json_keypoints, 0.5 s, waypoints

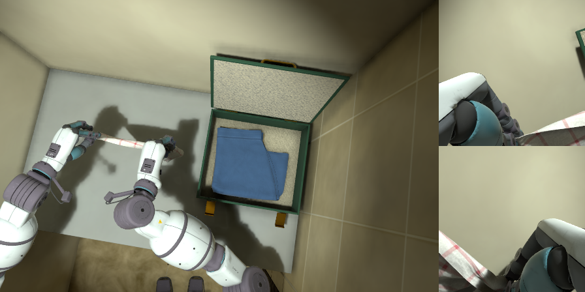R 778 -98 356, 37 -26 -89, 89 -16 42, 0, tips 20 48 154, 30 65 155, 5 61 155. L 821 134 355, 37 -36 -86, -88 16 -45, 0, tips 18 -54 153, 31 -61 155, 5 -62 154. Base. Camera 629 -265 1330, 15 0 -99, -2 -100 0
{"right": {"points": [733.2, -66.7, 462.4, 769.1, -96.5, 351.4, 787.0, -99.8, 359.9], "thumb": [20.4, 47.9, 154.5], "index": [29.8, 64.6, 155.5], "middle": [5.4, 61.1, 154.7]}, "left": {"points": [776.8, 176.8, 458.1, 812.4, 135.8, 350.6, 830.1, 132.6, 359.6], "thumb": [18.0, -53.7, 152.5], "index": [31.2, -61.1, 154.5], "middle": [4.7, -61.9, 153.8]}, "base": [0.0, 0.0, 0.000]}

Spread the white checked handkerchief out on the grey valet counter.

{"right": {"points": [742.6, -39.4, 444.7, 769.2, -96.7, 342.1, 787.2, -100.0, 350.6], "thumb": [25.9, 84.7, 138.0], "index": [28.5, 40.5, 144.7], "middle": [6.9, 49.4, 148.2]}, "left": {"points": [774.3, 184.4, 442.2, 812.8, 139.3, 337.4, 830.0, 136.1, 347.0], "thumb": [25.1, -83.5, 139.3], "index": [28.0, -39.5, 144.3], "middle": [6.7, -52.7, 149.3]}, "base": [0.0, -0.1, 0.000]}
